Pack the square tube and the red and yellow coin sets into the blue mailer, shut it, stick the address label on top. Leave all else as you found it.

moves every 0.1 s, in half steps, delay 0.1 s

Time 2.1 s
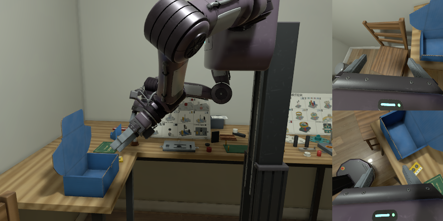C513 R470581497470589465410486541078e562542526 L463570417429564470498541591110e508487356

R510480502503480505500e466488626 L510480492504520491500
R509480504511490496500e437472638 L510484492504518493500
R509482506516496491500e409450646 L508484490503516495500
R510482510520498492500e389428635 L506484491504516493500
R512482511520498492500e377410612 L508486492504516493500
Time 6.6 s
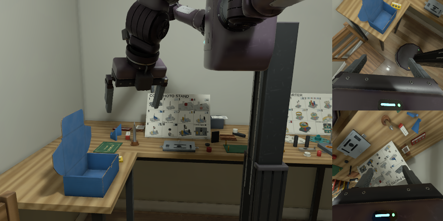C513 R472547578508588547425475561078e512444583 L480534394479587545590500543110e566468338

R464526607482534535500e592566573
R462520600480538537500e590574558
R462516598476542536500e583570543
R465512597475542538500e571560530
R465508595477542540500e561544520
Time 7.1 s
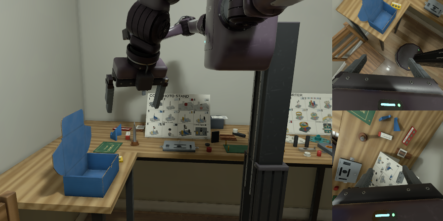C513 R461554606492596528463471588078e536462598 L480534394479587545590500543110e565468338

R468504591477542538500e545526512
R469500585475540538500e529518506
R471498586474540535500
R475498585475540531500
R481496578477538530500
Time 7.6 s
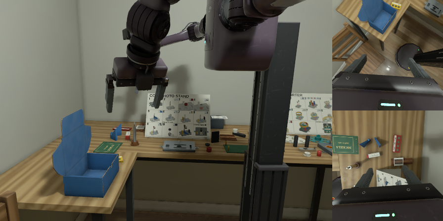C513 R453555631468594513508489599078e543467599 L480533394479587545590500543110e565468338

R487494559480530526500
R496494528488516516500
hold
hold
R501496496502500500500
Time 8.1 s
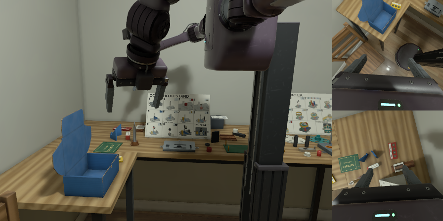C513 R451555639459591509523501597078e544468600 L480533394479587545590500543110e565468338

hold
hold
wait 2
R501496496
hold
hold
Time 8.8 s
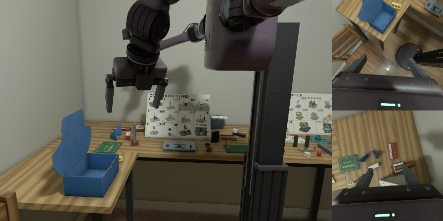C513 R451555639459591510523500597078e544468600 L480534394479587545590500543110e565468338

hold
hold
B504495502
B513484505
B523472509
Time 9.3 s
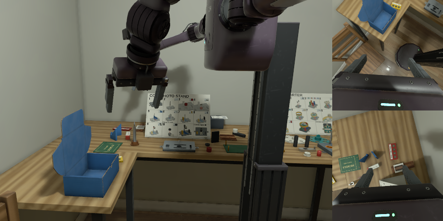C513 R448553639458590510522499597078e540468602 L479534395478586546590500543110e563468341

B530464511
B532461511
B530463511
B523472509
R513486488 B513484505
